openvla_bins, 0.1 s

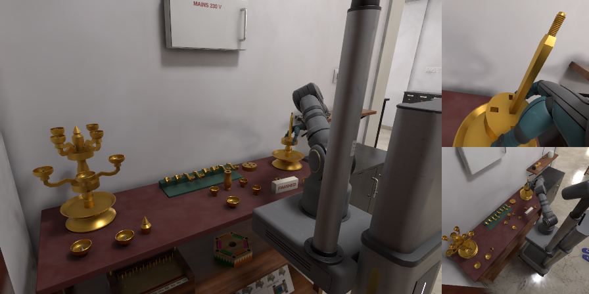R 354 -36 1313, -44 85 28, -8 -35 93, 81, tips 11 -7 104, 20 90 104, 4 88 105. Base. Camera 523, 1 -95 -32

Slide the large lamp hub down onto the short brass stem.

128 128 128 128 128 128 255 128 128 128 127 129 128 128 127 128 128 128 128
